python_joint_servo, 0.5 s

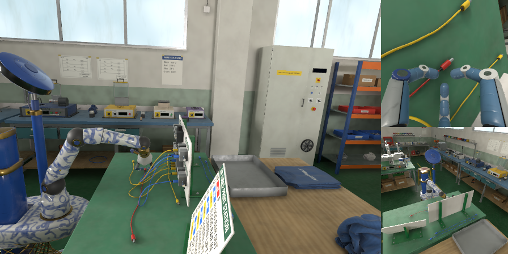R joints 30 27 44 86 16 68 -25, 541 149 33, 1 56 -83, 87 40 28, 26, tips 0 -21 133, 18 11 133, -18 11 132. Torso joints 298. Base. Camera 627 -1219 647, 13 96 -24, 99 -12 4
arm.servo_j([0.528, 0.477, 0.770, 1.501, 0.280, 1.186, -0.437])
arm.gripper.move(0.026)
arm.move_thumb(0.000, -0.021, 0.133)
arm.move_index(0.018, 0.011, 0.133)
arm.move_middle(-0.018, 0.011, 0.132)
torso.move(0.298)
base.move(0.000, 0.000, 0.000)

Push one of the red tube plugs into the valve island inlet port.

arm.servo_j([0.523, 0.487, 0.775, 1.537, 0.288, 1.138, -0.456])
arm.gripper.move(0.027)
arm.move_thumb(0.000, -0.020, 0.133)
arm.move_index(0.019, 0.010, 0.132)
arm.move_middle(-0.019, 0.011, 0.132)
